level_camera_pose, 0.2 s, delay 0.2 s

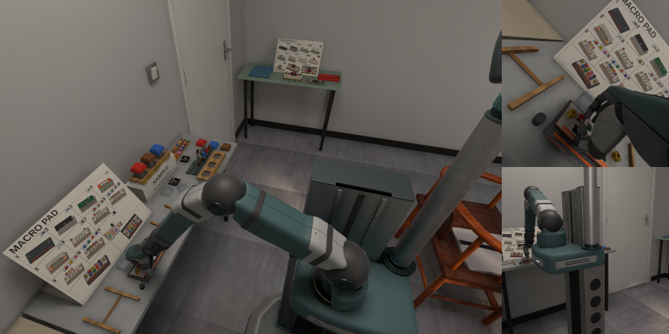R -399 910 490, -4 100 4, -97 -5 24, 6, tips 18 32 106, 18 62 108, 6 43 73. Base. Camera 1691, 0 65 76, 100 -1 0
R400727372496600504403495524006t500500500i500500500m500500500 B500500500

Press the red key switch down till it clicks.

R401729372496600505403495524005m500500501
